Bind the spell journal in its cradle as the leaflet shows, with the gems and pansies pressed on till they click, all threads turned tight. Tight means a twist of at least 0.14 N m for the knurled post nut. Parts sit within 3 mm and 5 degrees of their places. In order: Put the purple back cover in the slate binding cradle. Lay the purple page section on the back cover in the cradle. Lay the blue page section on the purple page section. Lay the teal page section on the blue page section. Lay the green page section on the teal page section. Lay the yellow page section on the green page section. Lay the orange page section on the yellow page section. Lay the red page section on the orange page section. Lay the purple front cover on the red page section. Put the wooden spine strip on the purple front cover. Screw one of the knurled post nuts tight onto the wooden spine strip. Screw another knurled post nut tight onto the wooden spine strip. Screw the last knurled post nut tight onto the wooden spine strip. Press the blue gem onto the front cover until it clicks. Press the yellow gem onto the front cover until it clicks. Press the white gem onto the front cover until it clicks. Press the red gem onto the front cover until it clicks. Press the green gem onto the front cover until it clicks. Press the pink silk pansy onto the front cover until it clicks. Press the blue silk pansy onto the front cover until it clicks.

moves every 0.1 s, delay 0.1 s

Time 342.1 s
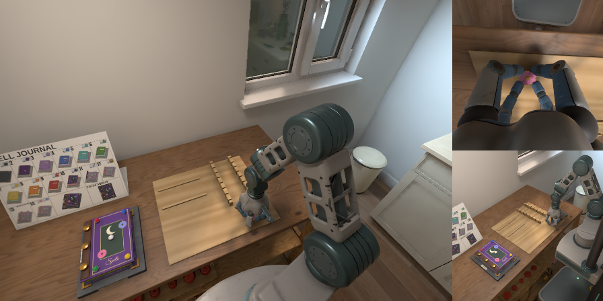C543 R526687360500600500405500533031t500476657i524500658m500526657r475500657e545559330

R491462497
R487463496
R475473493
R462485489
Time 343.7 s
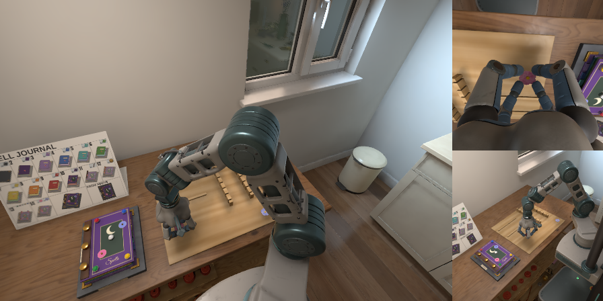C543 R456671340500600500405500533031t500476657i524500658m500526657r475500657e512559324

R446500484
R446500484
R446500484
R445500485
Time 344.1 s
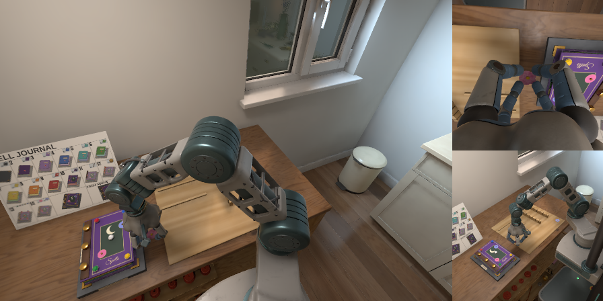C543 R431671332500600500405501533031t500476657i524500658m500526657r475500657e490565324

R446500485e460521495
R446500484
R447500484
R447501484
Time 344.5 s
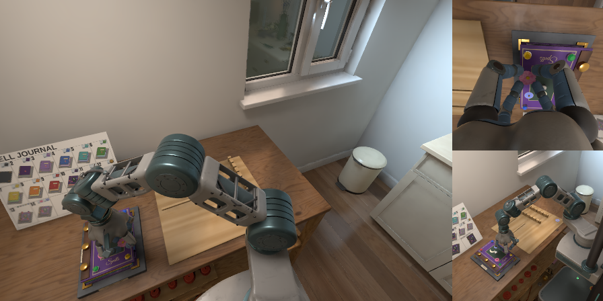C543 R411672326501600500405501533031t500476657i524500658m500526657r475500657e477572322

R458505487
R472508491
R486509497
R495507499
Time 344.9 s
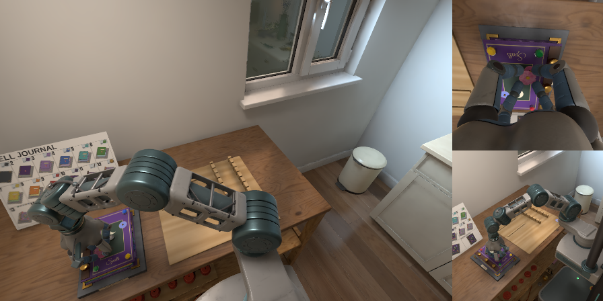C543 R396674322501600500405501533031t500476657i524500658m500526657r475500657e463579319

R500504500
hold
hold
hold
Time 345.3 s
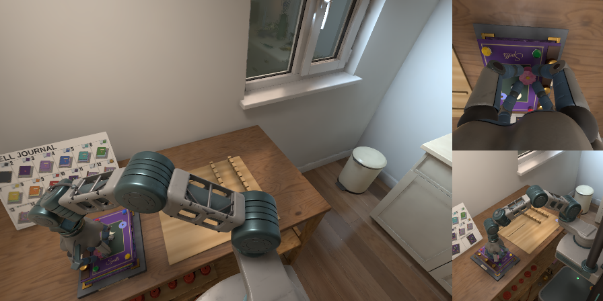C543 R396675322500600500405500533031t500476657i524500658m500526657r475500657e462581318

R500500500
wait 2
R500502500500501500500i494501497m500494497r505501498
R500505500500502500500t500503499i493501497m500493497r505501498
R500506500i493501497r505501498
R500505500i494501497m500494498r505501498
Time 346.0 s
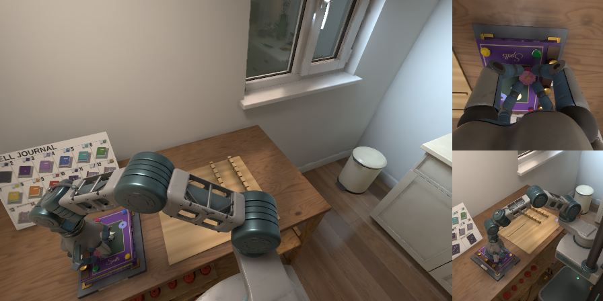C543 R396677322500600500406500534030t500476657i524500657m500526657r475500657e461581318

R501504500i494501497r505501498
R501504500
R500506500
R500508500
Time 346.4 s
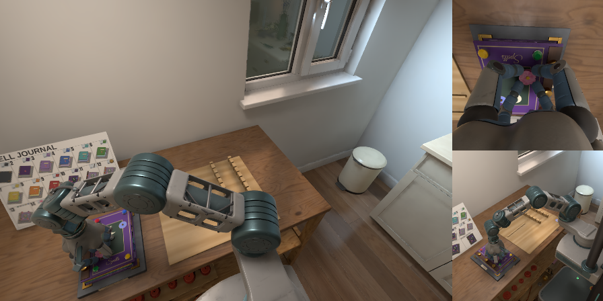C543 R396678322500600500406500534031t500476657i524500657m500526657r475500657e461582319

hold
hold
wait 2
R500500500
R500496500
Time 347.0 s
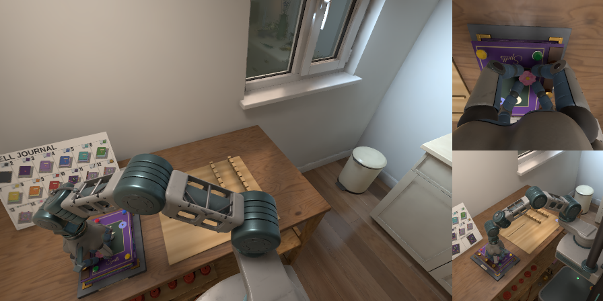C543 R395679322500600500406500534030t500476657i524500657m500525657r475500657e460582319

R500496500
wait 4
Rt500502499i497500499m500497499r503500499
Rt500501500i501500500m500501500r501500500
Rt500498500i502500500m500502500r498500500
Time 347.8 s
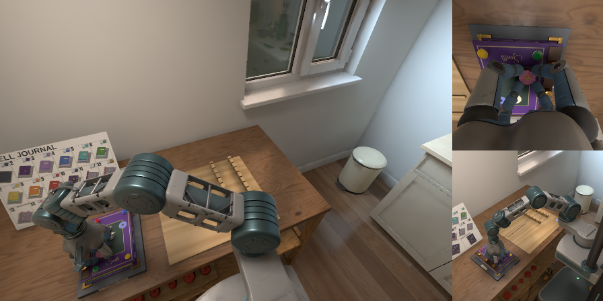C543 R396679322500600500406500534032t500476658i524500657m500526657r474500657e461582318

Rt500496500i504500500m500504500r496500500
Rt500496500m500504500
Rt500496500i503500500m500502500r498500500
Ri502500500r499500500
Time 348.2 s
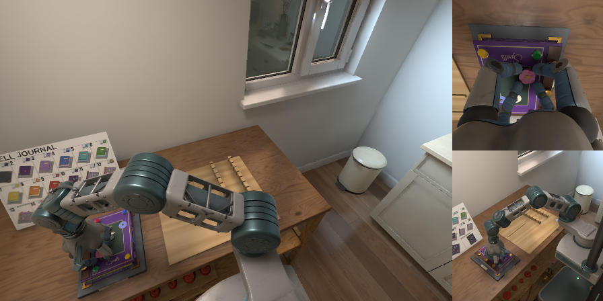C543 R395678322500600500406500534041t500470658i528500657m500530657r471500657e461582318

hold
R502494501t500499500i502500500m500501500r498500500
R504482501t500499500
R516479505
R535487511i501500500
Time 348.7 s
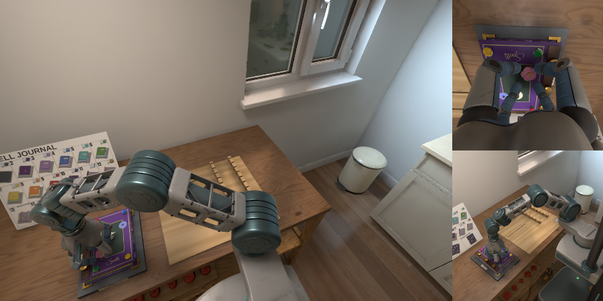C543 R398673322500600500406500534042t500469658i530500657m500531657r469500657e464578319

R551496516500501499500e542482509
R558498518
R559499518
R558500518
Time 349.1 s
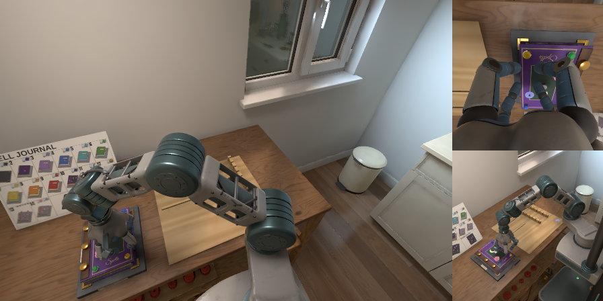C543 R420671329500600500406500535043t500469658i531500657m500531657r469500657e483569322

R558500518
R558500518
R558500518
R558500518500501499500
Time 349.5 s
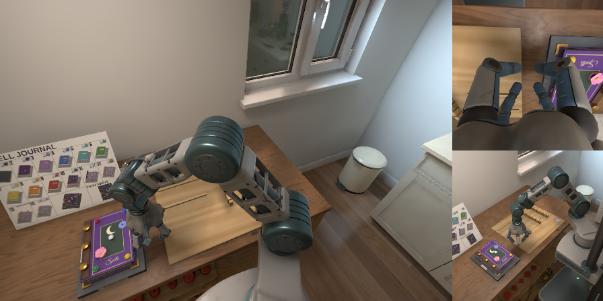C543 R441671336500600500406500535043t500469658i531500657m500531657r469500657e496564324

R558500518
R558500518
R558500518
R558499517e542494496
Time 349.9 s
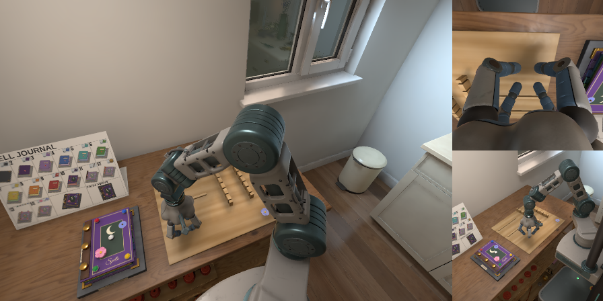C543 R466671344500600500407500536043t500469658i531500657m500531657r469500657e514558325

R558499517e541494495
R559500518500501500500
R558500519
R558500518
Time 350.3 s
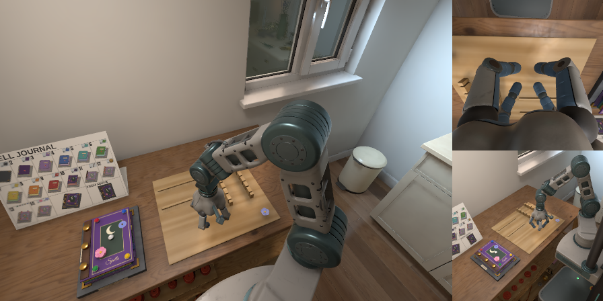C543 R490671351499600500407499536043t500469658i531500657m500531657r469500657e531555323

R558500517
R557500518500501499500
R558500518
R558500518
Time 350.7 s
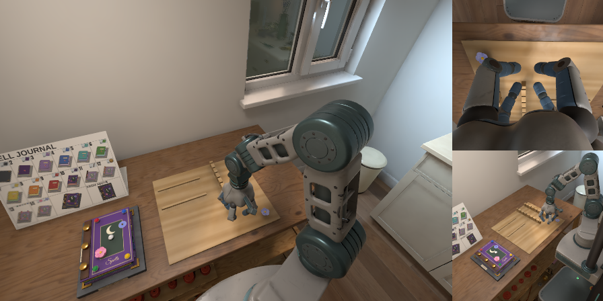C543 R517671359499600500407499537043t500469658i531500657m500531657r469500657e547552320

R554503516
R546509514
R534517511500501499500
R522523508
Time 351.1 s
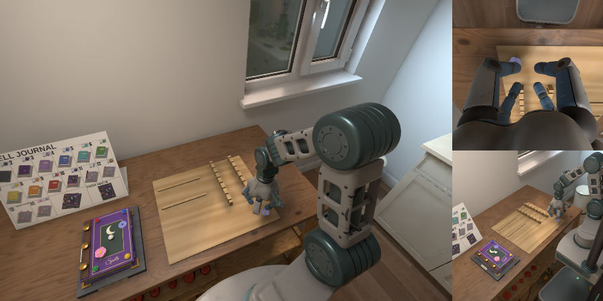C543 R536674365500600500407500537043t500469658i531500657m500531657r469500657e554554323

R513524505e500511516
R509520503
R507514502
R504509502
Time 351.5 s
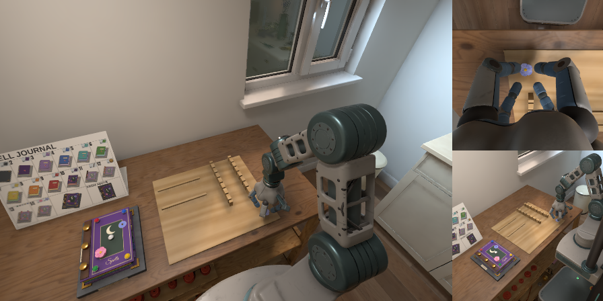C543 R540682367500600500407500538043t500469658i531500657m500531657r469500657e554557328

R502505501
R501502500
hold
hold
hold
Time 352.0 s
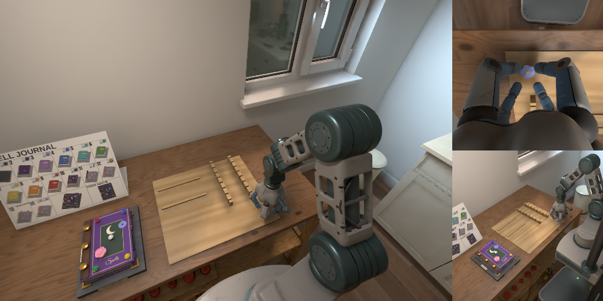C543 R541684367500600500407500538043t500469658i531500657m500531657r469500657e554558330

hold
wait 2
R500508499
R500515499
R500516499
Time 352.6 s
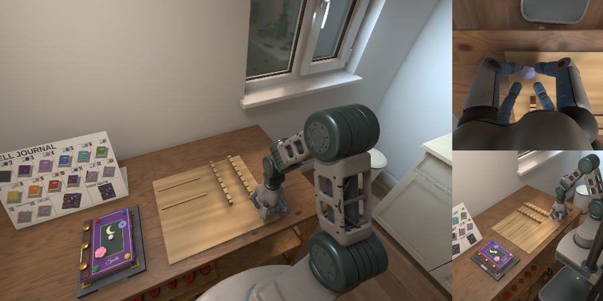C543 R541686367500600500407500538043t500469658i531500657m500531657r469500657e553559331

R499510500
R499505500
hold
hold
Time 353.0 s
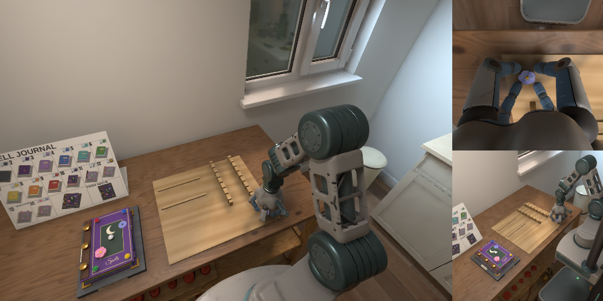C543 R541690367500600500407500538043t500469658i531500657m500531657r469500657e552561334

Rt500506500i496500500m500495500r505500500
hold
Rt500506500i496500500m500495500r505500500
Rt500506500i496500500m500495500r505500500
Rt500506500i496500500m500495500r505500500
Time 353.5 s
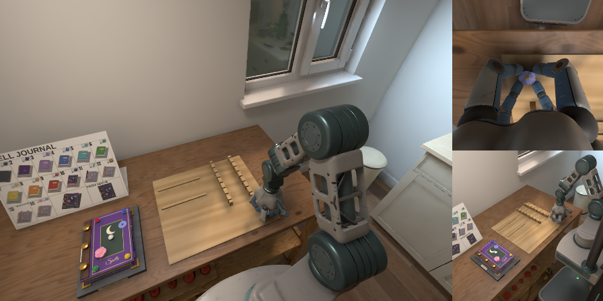C543 R541690367500600500407500538033t500475658i527500657m500527657r473500658e552561334

Rt500500499i496500501m500500499r501500500
Rt500502499i500500501m500498499r502500499
R500500500t500506497i496500498m500493497r507500497
hold
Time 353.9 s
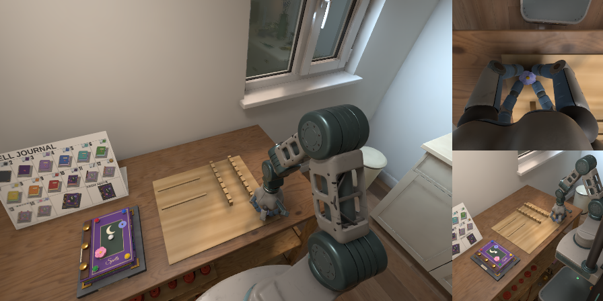C543 R541690367500600500407500538032t500476658i525500658m500526658r474500658e552561334

Rt500506498r506500498
hold
hold
R500498500
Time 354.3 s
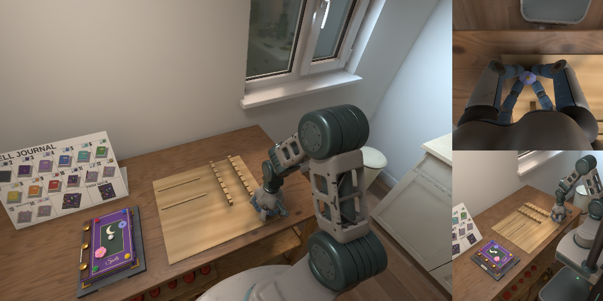C543 R541690367500600500407500538030t500477658i525500657m500526658r475500658e552561334

R500493500
R497480499
R492467499
R489461498
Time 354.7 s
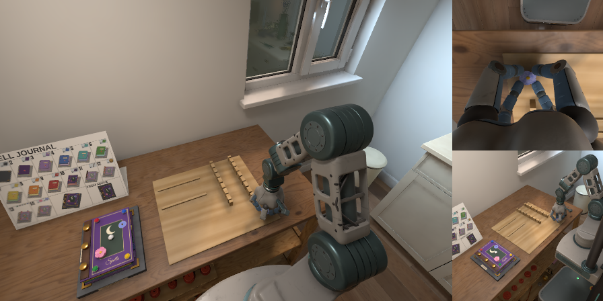C543 R540685366500600500407500538030t500477658i525500657m500526658r475500658e553557328

R486463498
R474474497
R459486495
R449495493
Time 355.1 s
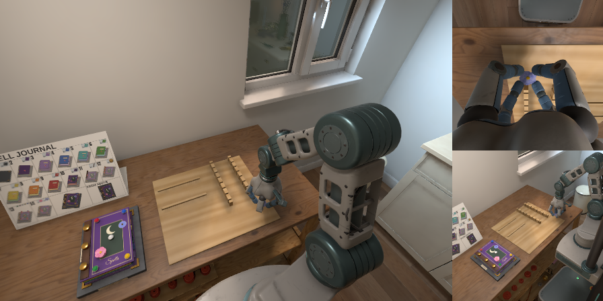C543 R532672366500600500407500538030t500477658i525500657m500526658r475500658e551553322

R444498493
R443499492
R443500492
R443500492500500501500e472507508
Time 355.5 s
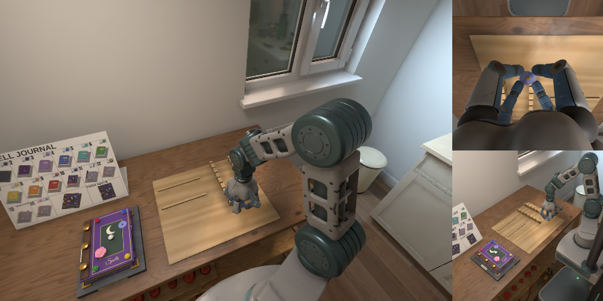C543 R512671363501600500407501538030t500477658i525500657m500526658r475500658e543553324

R443500492
R444500492
R442500493
R443500493
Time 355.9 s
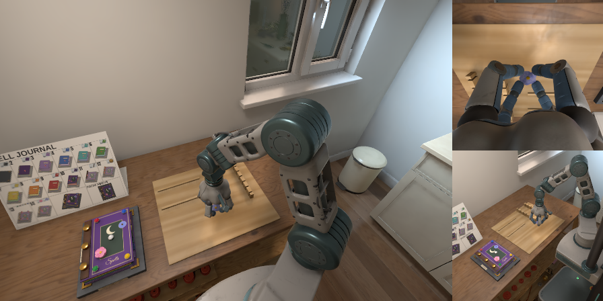C543 R485671359500600500407500538030t500477658i525500657m500526658r475500658e526557328

R443500492
R443500492
R443500493
R444500492
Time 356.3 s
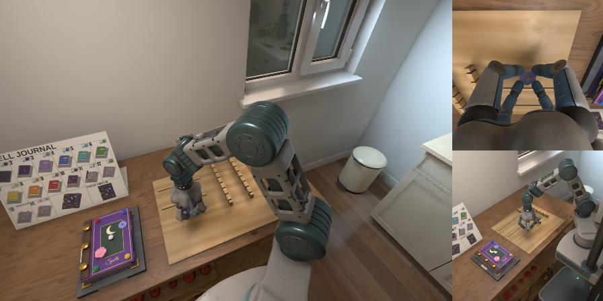C543 R465671356500600500407500538030t500477658i525500657m500526658r475500658e514560331

R444500492
R443500492t500504499i495501498m500494498r506501498
R443500493e460518501
R443500493e460519500
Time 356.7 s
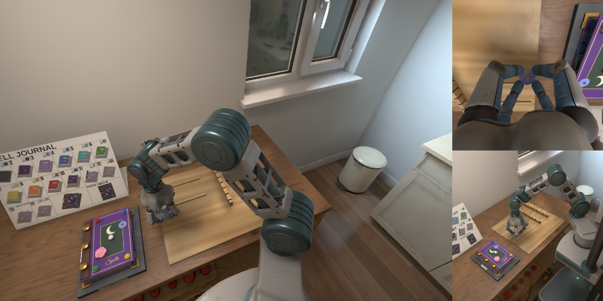C543 R441671353500600500407500538030t500477658i525500657m500526658r475500658e497565332

R444500492e459520499
R443500492
R445501492
R455504494
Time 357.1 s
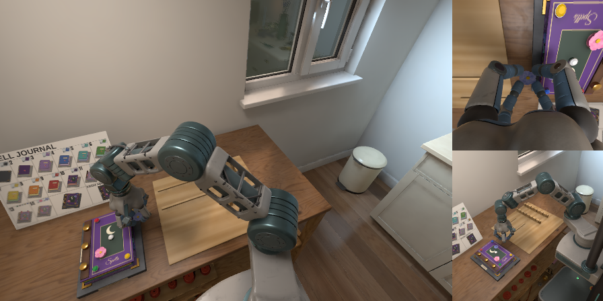C543 R414671349501600500407501538030t500477658i524500657m500526658r475500658e475575331

R469508496
R485509499
R495508500
hold
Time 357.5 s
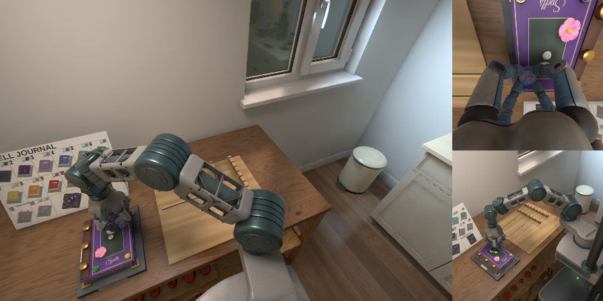C543 R403674348501600500407500538030t500477658i524500657m500526658r475500658e467580331

hold
hold
R500500500
hold
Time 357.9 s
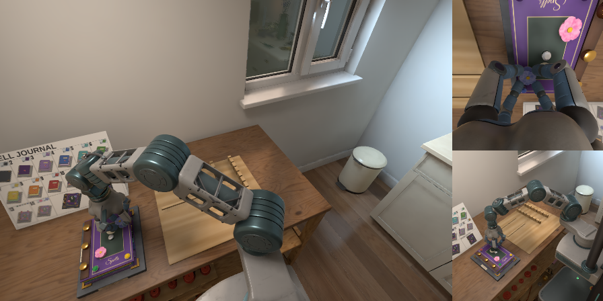C543 R403675348500600500407500538030t500477658i524500657m500526658r475500658e467580331

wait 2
R501503500t500506498i494501498m500493498r507501497
R502505500500501500500i494501498r508501497
R501506500i494501498r508501497
R500505500i494501497r508501497
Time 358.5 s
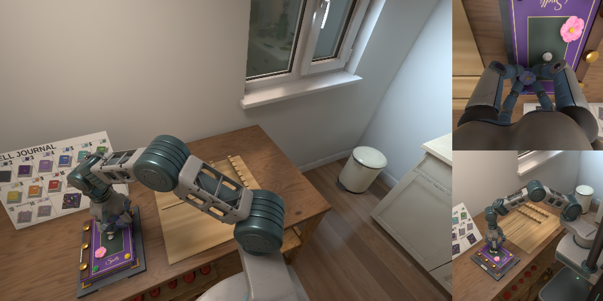C543 R404676348500600500408500539030t500477658i524500657m500526658r475500658e467581331

R500504500i494501497r507501497
R500505500
R500506500
R500508500
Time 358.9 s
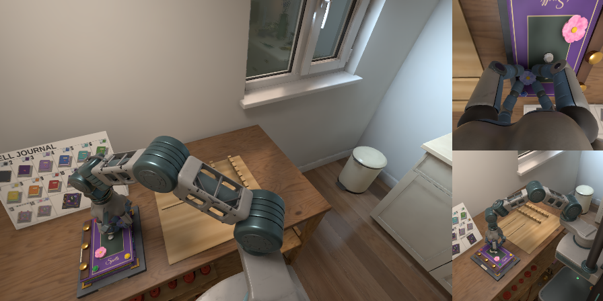C543 R403678348500600500408500539030t500477658i524500657m500526658r475500658e466581331

hold
R500506500
hold
R500505500
R500501500
R500497500i494501498r507501497
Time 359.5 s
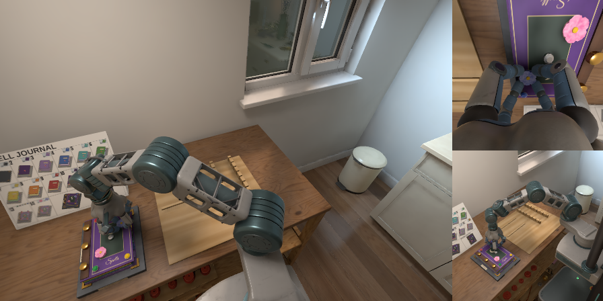C543 R403678348500600500408500539029t500477658i524500657m500526658r475500658e466581331

R500497500i494501498r507501497
Ri494501498r508501497
Ri494501498m499492497r508501497
Ri494501498m499492497r507501497
Ri494501497m499492497r507501497
Ri494501497m499492497r508501497
Ri494501497m499492497r508501497
Ri494501498m499492497r507501497
Ri494501498m499492497r507501497
Rt500503499i497501499m500496499r504501499
Rt500501500i500500499m500501500r501500500
Rt500498500i502500500m500502500r498500500
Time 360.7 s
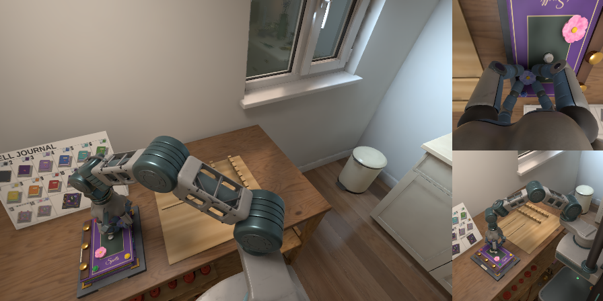C543 R404678348500600500408500539031t500477659i525500657m500526658r474500658e467581331

Rt500496500i504500500m500504500r496500500
Rt500492499i507500500m500506499r494500499
Ri504500500m500503499r496500499
Rt500497499i501500500m500501499r499500499
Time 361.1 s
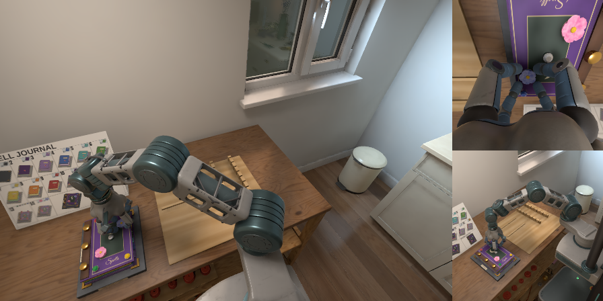C543 R403677348500600500408500539041t500471658i530500657m500531658r470500658e467581331

Rm500499500
R502493500t500492499i509500500m500509500r491500500
R504481500t500491500m500509500
R515473499t500493500
R530475498m500503500
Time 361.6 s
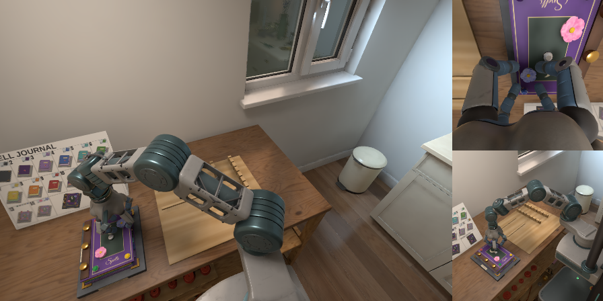C543 R405672348500600500408500539057t500462657i537500657m500538658r463500657e470577331

R543478498
R548480498
R549481498e545479497
R549481497
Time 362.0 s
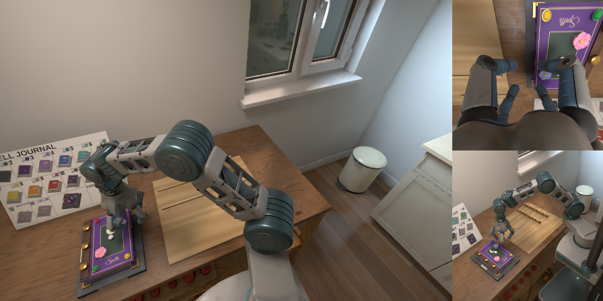C543 R419665347499600501408499539060t500461658i539500657m500539658r461500657e483568330

R548481498
R544483498
R538486498
R531488498
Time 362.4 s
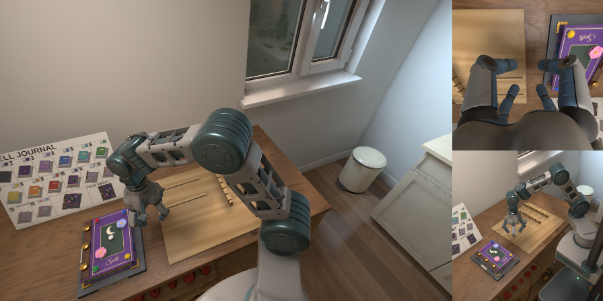C543 R439657346499600501408499539060t500461658i539500657m500539658r461500657e502560327

R522491499
R514494499
R508497500
hold
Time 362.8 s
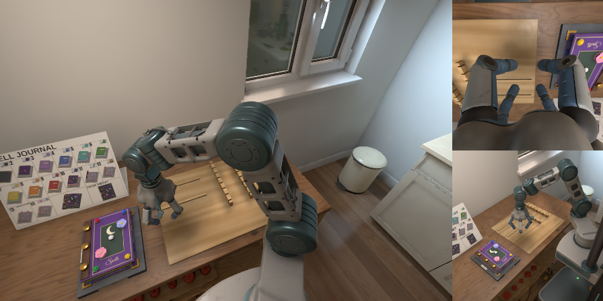C543 R449653346499600500408499539060t500461658i539500657m500539658r461500657e512556325

hold
hold
hold
hold
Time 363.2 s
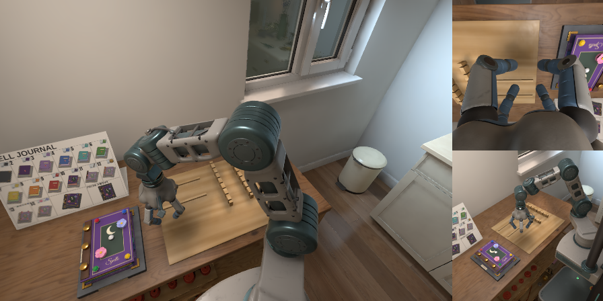C543 R450653346500600500408500539060t500461658i539500657m500539658r461500657e512556325

hold
hold
hold
hold
